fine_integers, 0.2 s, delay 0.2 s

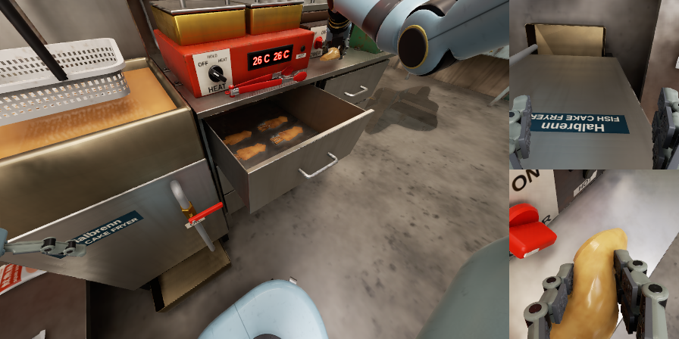R 609 -714 247, 32 -59 -74, -75 -64 19, 38. L 402 243 94, -1 1 -100, 0 100 1, 104. Camera 141 -44 445, 55 -36 -75, -55 -83 0
60948,-71386,24702,23691,-9957,7764,3819,40202,24338,9386,-4,-31341,-90,10400

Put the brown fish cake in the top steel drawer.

56714,-63406,29221,24812,-10084,6469,3630,40183,24370,9403,-4,-31350,-85,10400
